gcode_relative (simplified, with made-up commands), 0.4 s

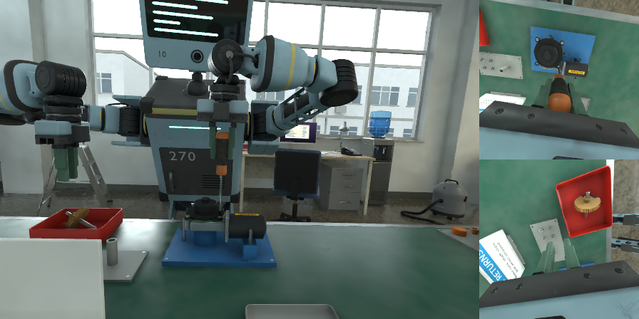R 434 -253 187, 1 0 -100, -100 2 -1, 19. L 436 98 247, 0 0 -100, 11 99 0, 29. Base. Camera 995 108 318, -99 5 -15, 5 100 4

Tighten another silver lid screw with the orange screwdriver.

T2 G91 G1 X3.2 Y3.1 Z-0.1 A-0.4 B0.3 C-50.1 S0.4
